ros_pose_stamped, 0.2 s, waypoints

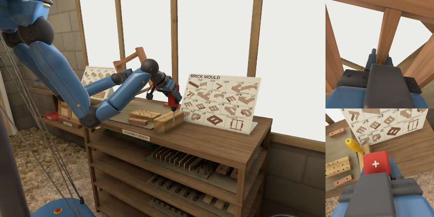R 585 -406 199, 70 5 -71, 8 -100 0, 46. L 780 162 240, 97 25 0, 10 -37 -92, 22. Base. Camera -122 -1107 455, 63 71 -30, 74 -67 -3
right_pose: {position: {x: 0.5848, y: -0.4060, z: 0.1987}, orientation: {x: -0.924, y: -0.035, z: -0.380, w: 0.015}}
right_gripper: {position: 0.0461}
left_pose: {position: {x: 0.7800, y: 0.1619, z: 0.2400}, orientation: {x: -0.632, y: 0.316, z: -0.534, w: 0.464}}
left_gripper: {position: 0.0221}
base: {forward: 0.0000, left: 0.0000, turn_left: 0.000}

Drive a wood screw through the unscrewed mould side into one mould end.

right_pose: {position: {x: 0.5828, y: -0.4062, z: 0.2005}, orientation: {x: -0.924, y: -0.035, z: -0.382, w: 0.015}}
right_gripper: {position: 0.0365}
left_pose: {position: {x: 0.7717, y: 0.1588, z: 0.2395}, orientation: {x: -0.596, y: 0.380, z: -0.482, w: 0.518}}
left_gripper: {position: 0.0000}
